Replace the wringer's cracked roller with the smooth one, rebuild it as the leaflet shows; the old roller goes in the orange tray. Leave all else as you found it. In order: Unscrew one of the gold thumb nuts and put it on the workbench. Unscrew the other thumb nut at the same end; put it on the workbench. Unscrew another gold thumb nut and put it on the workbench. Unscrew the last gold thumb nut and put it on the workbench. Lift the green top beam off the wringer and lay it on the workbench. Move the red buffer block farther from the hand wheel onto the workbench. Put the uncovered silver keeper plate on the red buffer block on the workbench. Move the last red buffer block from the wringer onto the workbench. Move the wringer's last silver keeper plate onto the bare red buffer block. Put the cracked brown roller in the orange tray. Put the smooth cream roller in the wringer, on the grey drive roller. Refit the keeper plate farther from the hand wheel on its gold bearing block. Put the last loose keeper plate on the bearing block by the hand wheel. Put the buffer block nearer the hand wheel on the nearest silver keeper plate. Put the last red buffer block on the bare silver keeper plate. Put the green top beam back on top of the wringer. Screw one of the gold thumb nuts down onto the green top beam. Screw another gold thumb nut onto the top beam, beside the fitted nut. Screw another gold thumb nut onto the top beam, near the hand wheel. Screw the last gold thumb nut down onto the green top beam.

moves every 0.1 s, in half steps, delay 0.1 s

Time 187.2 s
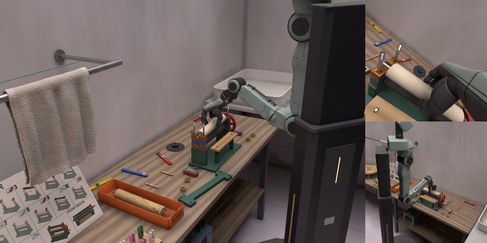C523 R530680649500600500416500555033t519531648i531582650m505582650r487551568e616651581

hold
hold
R500504500500500500500t502529491i497483495m501484494
Rt499500500i500499500m500499500
Rt500499500i500501500m500501500
hold
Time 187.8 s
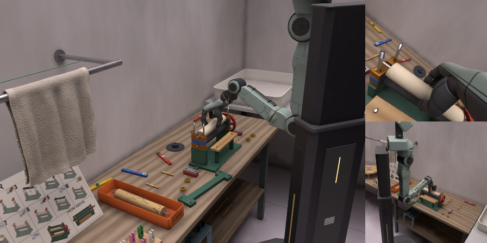C523 R530681649500600500416500554036t518528648i531583650m506583650r487551568e617651581

Rt501501500i500501500m500501500
Rt501500500i500501500m500501500
Rt500496500i500505500m499505500r500500501
Rt500492500i500508500m501508500r500498506
Rm502507500r500499506
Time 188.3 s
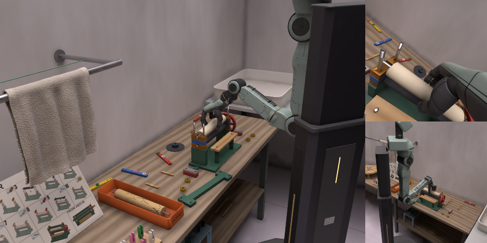C523 R530681649500600500416500554043t519525648i531587650m505587650r487551568e617651581

Rt501497500i500502500m502503500r500499507
Rm502500500r500499506
Rm501498500r500499505
R500492500t500501500
R500480500m500499500
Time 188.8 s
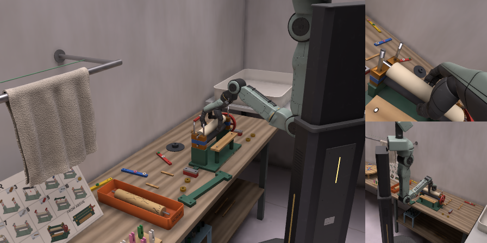C523 R530680649500600500416500554051t519521648i531591650m508591650r487549579e616651581

R500466500
R500456500
R500462500
R500482500
hold
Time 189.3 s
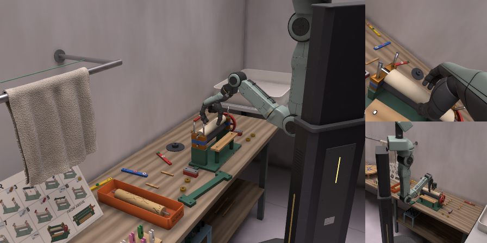C523 R530672649500600500416500555050t520521648i531591650m508591650r487549579e614651583

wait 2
Rt500499500i499502500m500499499
Rt500492502i498510502m499488494
Rt500480502i494522502m498473476
Rt500472499i492527498m499466455
Rt500476497i492521496m501478451
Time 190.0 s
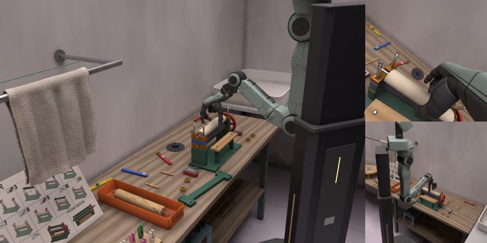C523 R530672649500600500416500554066t519502650i525614652m506561622r487549579e614651583

Rt500485497i494511496m501491472
Rm501499488
Ri499501500m501500495
hold
hold
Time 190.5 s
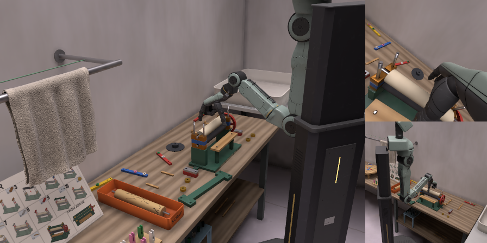C523 R530672649500600500416500554083t519487647i519625648m508552590r487549579e614651583

hold
R499496497t500503501i500496501
R493476489t500509502i500492502
R485458476t500509501i500491501
R469464449t500507500i500494500
R455480423t500504500i500496500
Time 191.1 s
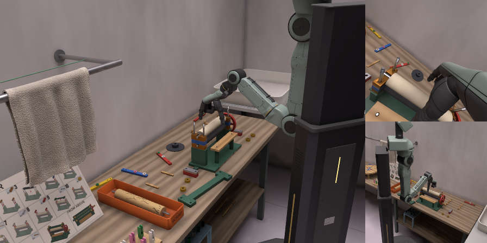C523 R527666645500600500416500555069t519496649i520615650m508552589r487549579e613651584

R447490408
R445498403
R442502404t500503500i500498500
R442506404t500507501i500494501m500500498r500500498
R447524410t500500499i500501500m500500499r500499500
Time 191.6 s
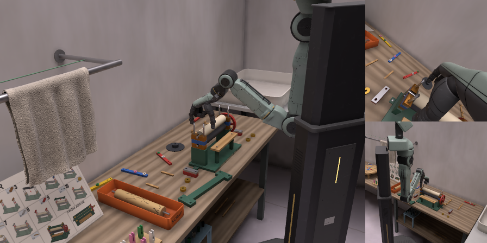C523 R513665620500600501416500555063t520500649i520611650m508552589r487549579e610651584

R453550420497498501500t500498500i500502500m500500501r500500501
R462580438i500503499
R473602455t500499500r500500501
R483614471
R491620482
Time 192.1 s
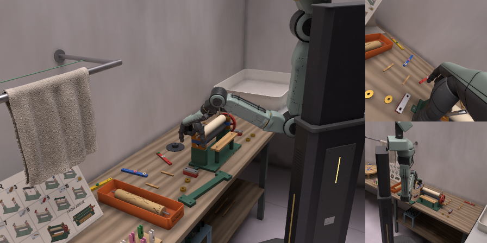C523 R503681602501600500416500554064t519500649i520612650m508552590r487549580e611651583

R497608490
R499588497
R502556501
hold
R501504503
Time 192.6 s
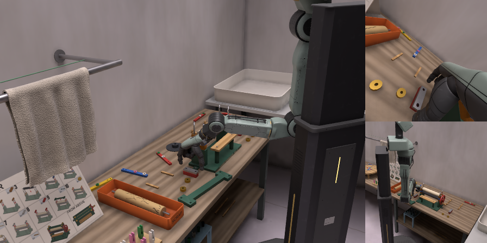C523 R501706599500600500416500554064t519500649i520613650m508552590r487548580e615651583

hold
hold
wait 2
R499498502
hold
hold
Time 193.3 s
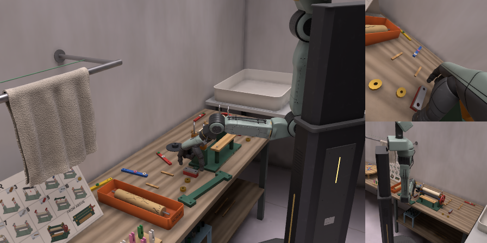C523 R501706600500600500416500554064t519500649i520613650m508552590r487548580e615651583

R500514500i500498500
R499524502t500504500i500495500
R499524502t500505500i500495500
R500520500t500501500i500498500
R500512500t500505500i500494500m500500499r500500499
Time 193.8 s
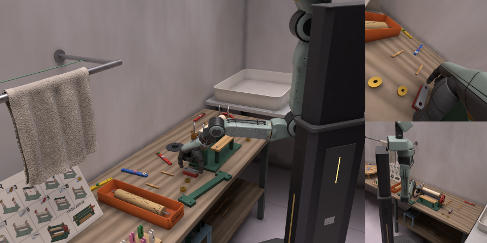C523 R501711600500600500416500554058t520503649i520608650m508552590r487548580e614651583

Rt500502500i500499500m499500500r500500499
Ri500501500r500501500
Rr500500501
Rt500501500i500497500
Rt500505500i500492500m501500500
Rt500508500i500490500
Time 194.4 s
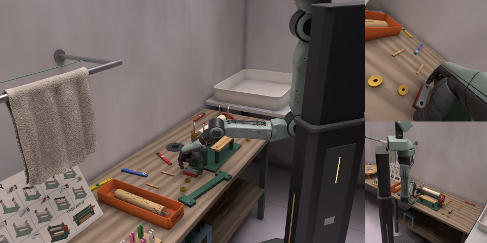C523 R501712600500600500416500554051t520507649i520603650m507552590r487548580e614651583

Rt500510500i500494500
Rt499500500i500499500
Rt500503500i500494500m500500499r500500498
Rt501508500i501489500m500499496r500500496
Rt501512499i501487499
R500494500m500500496r500500496
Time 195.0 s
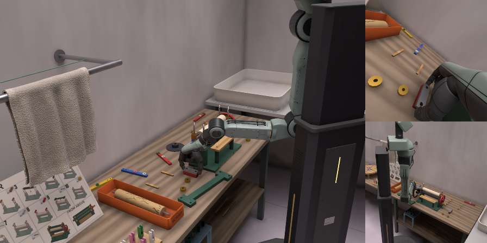C523 R501712600500600500416500554045t520511649i519598650m508552588r487548578e614651583

R500468500t500515499i501487499m500500496r500500497
R500436500m500500496r500500497
R501408503m500500496r500501497
R504390506
R505380510m500500496r500501497
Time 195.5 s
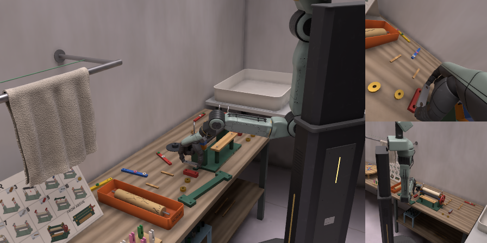C523 R501696600499600500416500554044t519511649i519597650m508552581r487549572e614651583

R507380515
R511382523t501514499i501486499m500501497r500501497
R517386531
R524396546
R530412559m500501499r500501499
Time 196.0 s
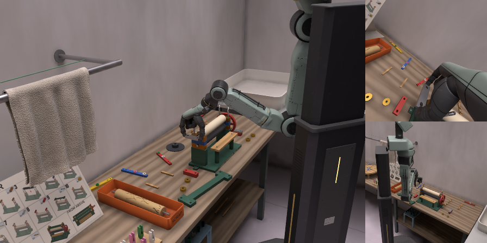C523 R504665607499600500416499554044t519512649i519597650m508553576r487550568e606650584

R531442564
R528472559
R520500541
R512516521
R506514508
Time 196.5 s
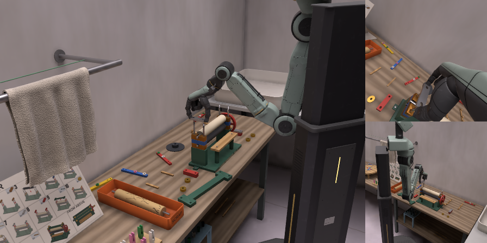C523 R512656620500600499416500554045t519512649i519597650m508554576r487551568e605650586

R501504503
hold
hold
R499500502500498500500
R499502502
R497502501
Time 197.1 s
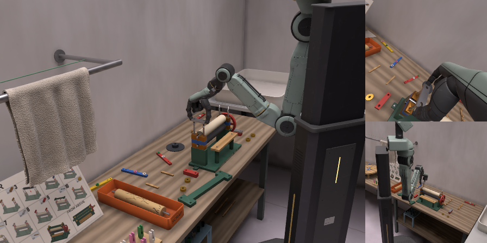C523 R512657621500600500416500553045t519512649i519597650m508554576r487551568e605650586

R500504500
R501504498
R503506499
R500504500
R497502503
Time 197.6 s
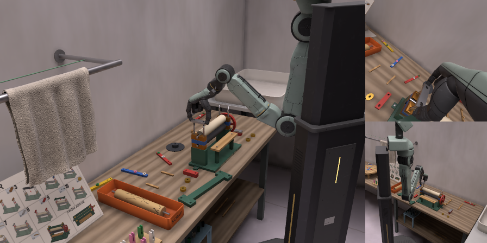C523 R512658621500600500415500553045t519512649i519597650m508554576r487551568e606650586

R497504501
R500504500
R503502499
hold
hold
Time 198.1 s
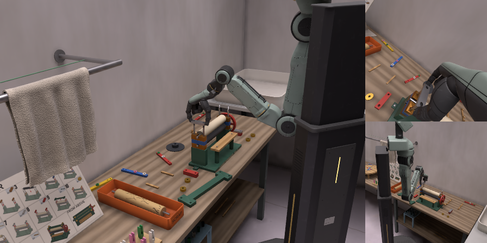C523 R511659621500600500415500553045t519512649i519597650m508554576r487551568e606650586

hold
R500516500
R500530500
R500524500
hold
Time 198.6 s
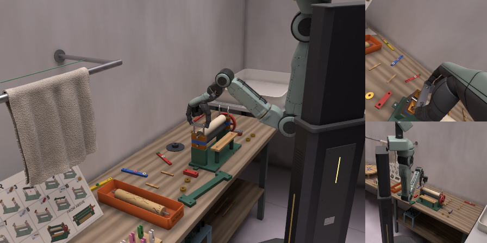C523 R511664621500600500415500553045t519512649i519597650m508554576r487551568e609650585

hold
hold
R500522500
R500544500
R500546500
R500536500
